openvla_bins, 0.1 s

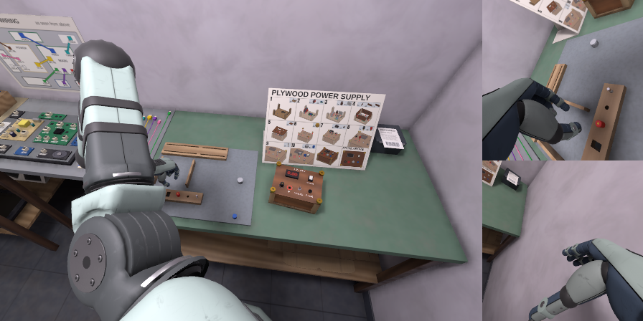R 521 276 56, 0 62 79, 69 -57 45, 81, tips 13 -10 103, 18 89 104, 3 90 105, -11 90 102. L -231 66 758, 0 62 78, -60 63 -50, 12, tips 12 -22 105, 13 -56 105, 5 -37 62, -8 -34 55. Base. Head 43 52. Camera 764, 0 -62 -79

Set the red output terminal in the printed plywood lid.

128 128 128 128 128 128 255 128 128 128 128 128 128 128 128 128 128 128 128 128 129 129 128 128 128 39 128 128 128 128 128 128 128 128 128 128 128 128 128 128 128 128 128
